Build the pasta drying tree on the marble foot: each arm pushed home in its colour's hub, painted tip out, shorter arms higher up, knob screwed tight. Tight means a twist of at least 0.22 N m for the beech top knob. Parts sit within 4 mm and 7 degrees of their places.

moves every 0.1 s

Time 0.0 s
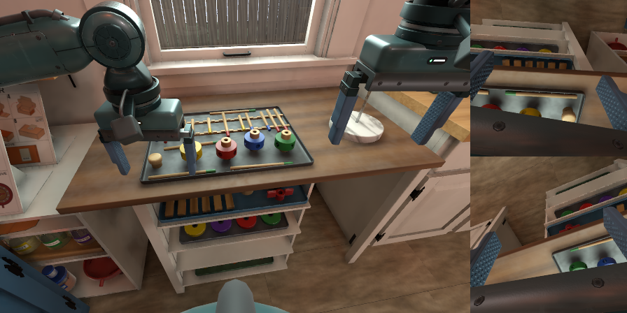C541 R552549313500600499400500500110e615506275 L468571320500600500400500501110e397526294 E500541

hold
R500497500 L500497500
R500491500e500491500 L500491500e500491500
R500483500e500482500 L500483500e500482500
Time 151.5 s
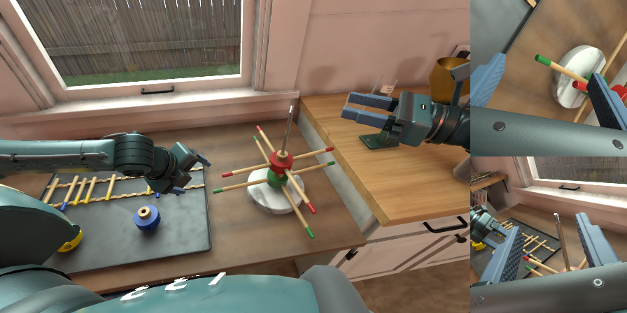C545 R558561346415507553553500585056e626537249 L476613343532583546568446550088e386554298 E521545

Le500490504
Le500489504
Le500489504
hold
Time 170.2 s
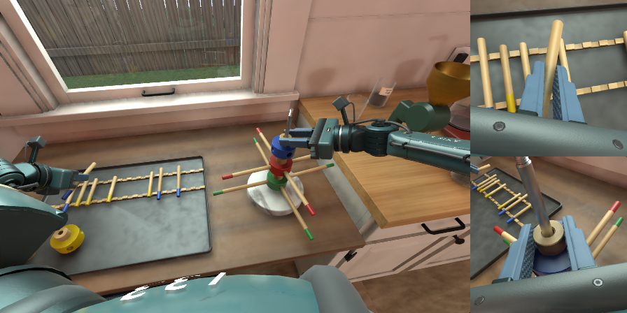C545 R533597363416534542545500589030e604546276 L391629357513576563598501479011e374534269 E521545

L565484498500516499500
L564483499500517500500
L564483499500517500500
L564484498500516500500
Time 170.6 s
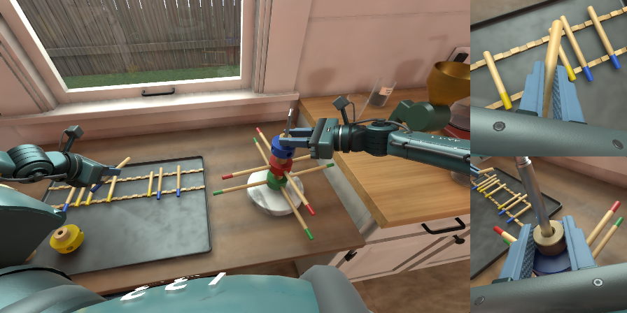C545 R533597363416534542545500589030e604546276 L415622356527577559591501458011e374534270 E521545

L564483498500516499500
L563483498500517499500
L563483498499517500500
L563483498500516500500
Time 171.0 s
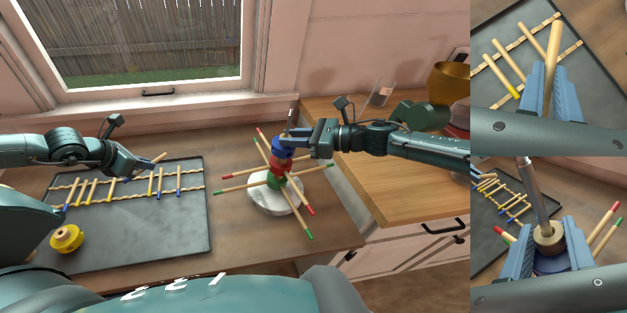C545 R533597363416534542545500589030e604546276 L446613355542577549575500434011e376537278 E521545

L562482498500516500500
L562482498500516500500
L563482497500516500500
L563483497500517499500e522513539
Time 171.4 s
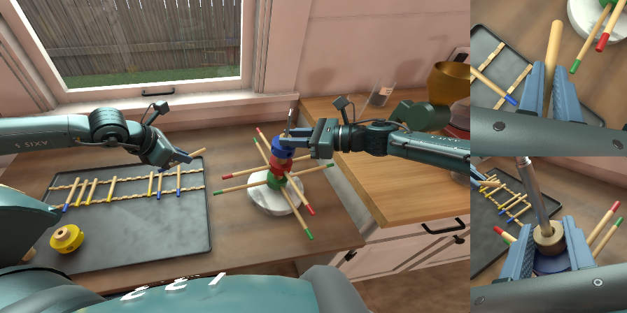C545 R533597363416534542545500589030e604546276 L474606353552577537557500418011e382544292 E521545

L561483498500516499500
L560483498500516500500
L556488498500514500500
L550493500500511500500
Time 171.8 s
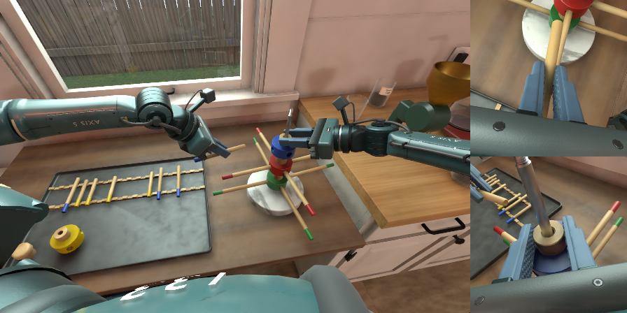C545 R533597363416534542545500589030e604546276 L496600352559577525539500408011e395549309 E521545

L541502502500508500500
L531509504500505500500e525506519
L520512504
L512510504
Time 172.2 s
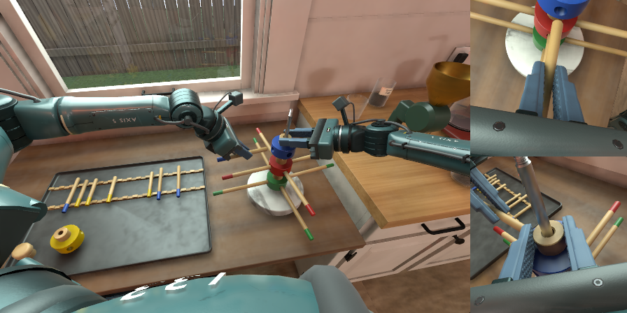C545 R533597363416534542545500589030e604546276 L511603354561577520531500405011e406552318 E521545

L505506501
hold
L500500500
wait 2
L503500501
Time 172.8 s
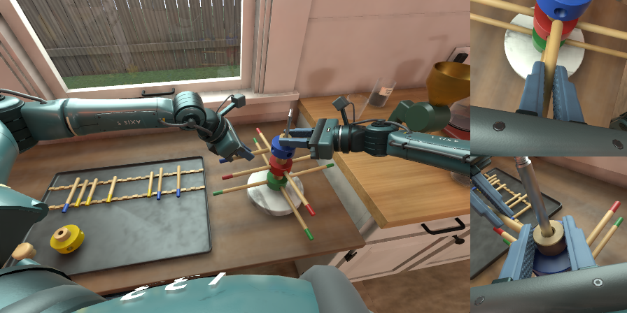C545 R533597363416534542545500589030e604546276 L512604354561577520531500405011e408553319 E521545

L506500502
R500502500499500500500 L509500502
R499505500 L510499503
R497507499499500499500 L511498504501501499500
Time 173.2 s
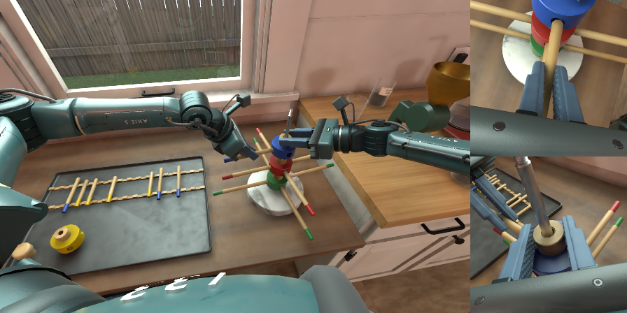C545 R533597363416534542545500589030e604546276 L516604355561577520531500405011e411554321 E521545

R495509499 L512498504501501498500
R494509498498499499500 L515499504
L520498506
R492509498 L522498506501501497500
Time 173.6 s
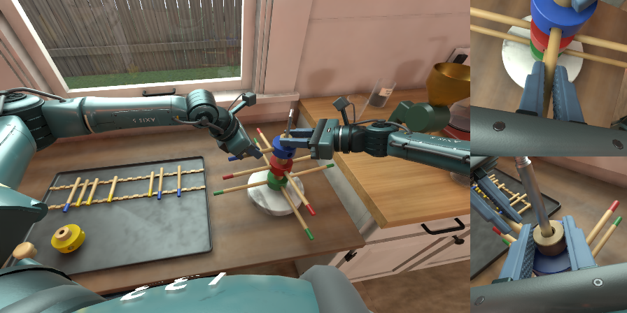C545 R534597363417535543546500589030e604546277 L519604356560577520531500405011e414555323 E521545

R491509497498498500500 L520498506
L516498504502501496500
L513497503
hold
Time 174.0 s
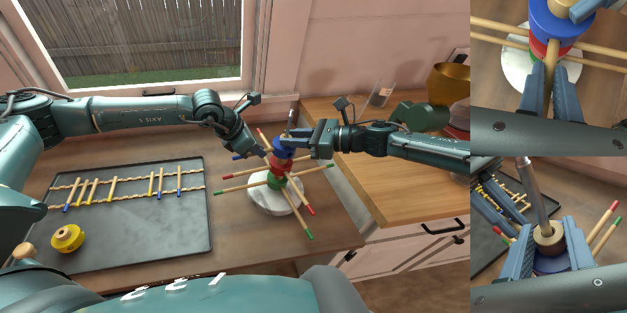C545 R534597363417535543546500589030e605546277 L521604357561577520531501405011e416555324 E521545

hold
R495506499499498500500 L506499502501501498500
R498504500500499500500 L501501501500500500511
R499502500 L500501500
R500501500 L499500500
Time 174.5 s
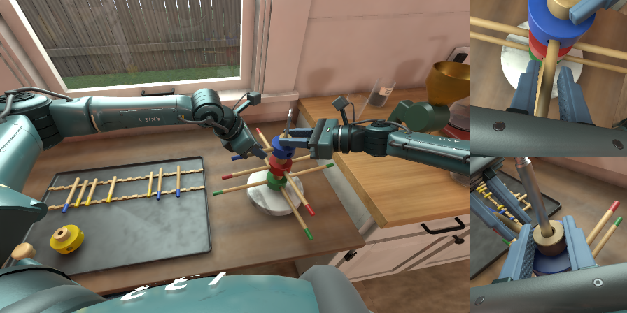C545 R533597363416534543545500589030e604546276 L521604356560577520531501405022e415555323 E521545

R500500500 L496492499
L492482499500499500500
R500500500500504500500 L482477500500494500500
R500500501500509501500 L470478502499488500500
